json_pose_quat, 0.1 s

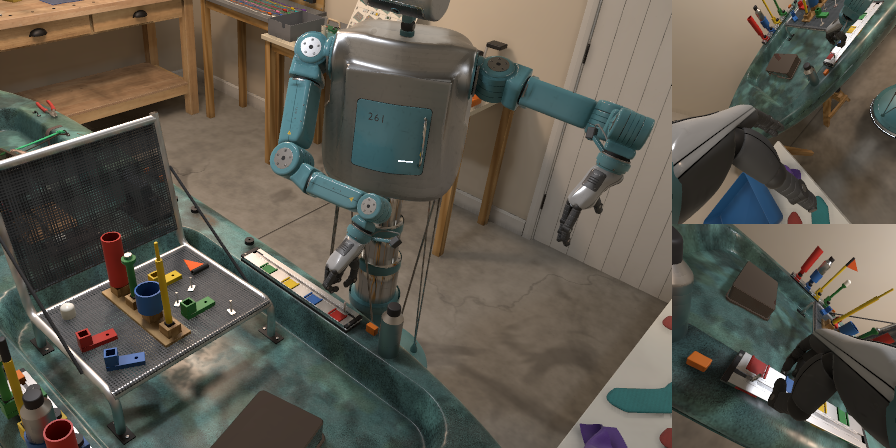R 446 -43 58, -1 2 -100, 77 -64 -2, 7, tips 18 31 106, 18 63 108, 6 43 74. L 431 460 354, -23 20 -95, -73 61 30, 96, tips 15 12 123, 21 -106 124, 4 -106 125. Base. Camera 1650 159 1066, -82 -15 -55, -23 97 6
{"right": {"position": [0.446, -0.043, 0.058], "rotation": [0.011, -0.905, -0.425, 0.000], "gripper": 0.007, "thumb": [0.018, 0.031, 0.106], "index": [0.018, 0.063, 0.108], "middle": [0.006, 0.043, 0.074]}, "left": {"position": [0.431, 0.460, 0.354], "rotation": [0.064, 0.417, -0.896, -0.140], "gripper": 0.096, "thumb": [0.015, 0.012, 0.123], "index": [0.021, -0.106, 0.124], "middle": [0.004, -0.106, 0.125]}, "base": [0.000, 0.000, 0.000]}

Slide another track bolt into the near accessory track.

{"right": {"position": [0.463, -0.080, 0.084], "rotation": [0.004, -0.903, -0.429, -0.006], "index": [0.018, 0.062, 0.108]}, "left": {"position": [0.431, 0.460, 0.355]}}
